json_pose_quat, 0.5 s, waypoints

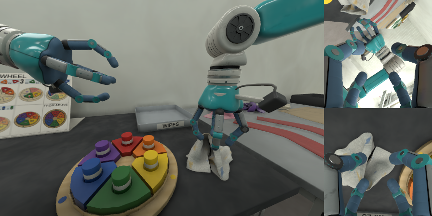R 392 -147 104, 0 0 -100, 45 89 0, 45, tips 0 -30 122, 30 0 122, 0 29 122, -28 0 122. L 404 89 241, 18 -92 -35, 98 20 -2, 53, tips 0 33 123, 33 0 123, 0 -33 123, -33 0 123. Base. Camera 170 -6 243, 96 -6 -27, -7 -100 0
{"right": {"position": [0.392, -0.147, 0.104], "rotation": [0.000, -0.233, -0.972, 0.001], "gripper": 0.045, "thumb": [0.000, -0.030, 0.122], "index": [0.030, 0.000, 0.122], "middle": [0.000, 0.029, 0.122], "ring": [-0.028, 0.000, 0.122]}, "left": {"position": [0.404, 0.089, 0.241], "rotation": [0.438, 0.516, 0.638, -0.367], "gripper": 0.053, "thumb": [0.000, 0.033, 0.123], "index": [0.033, 0.000, 0.123], "middle": [0.000, -0.033, 0.123], "ring": [-0.033, 0.000, 0.123]}, "base": [0.000, 0.000, 0.000]}

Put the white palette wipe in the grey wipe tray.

{"right": {"position": [0.408, -0.131, 0.044], "rotation": [-0.001, -0.159, -0.987, 0.002], "gripper": 0.049, "thumb": [0.000, -0.031, 0.123], "index": [0.031, 0.000, 0.123], "middle": [0.000, 0.031, 0.123], "ring": [-0.032, 0.000, 0.123]}, "left": {"thumb": [0.000, 0.034, 0.123]}}
